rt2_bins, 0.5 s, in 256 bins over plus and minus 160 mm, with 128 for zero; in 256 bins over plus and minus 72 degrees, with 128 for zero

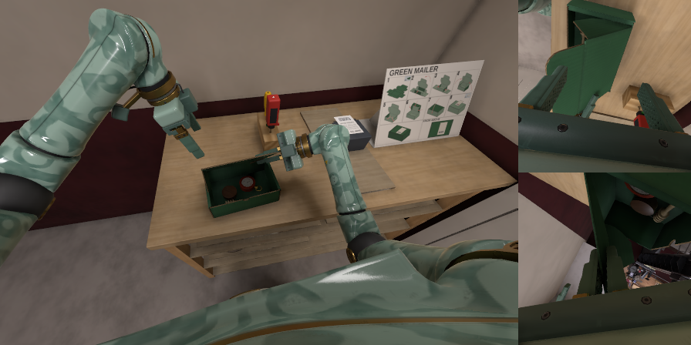R 478 -120 144, 26 87 -42, -77 -8 -63, 8. L 481 42 263, 0 -24 -97, 100 1 0, 90. Base. Head -15 53. Camera 116 -19 573, 58 -16 -80, -26 -97 0

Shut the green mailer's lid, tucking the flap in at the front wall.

0 127 128 128 128 127 128 255 122 61 106 148 128 128 47 128 128 128 128 128
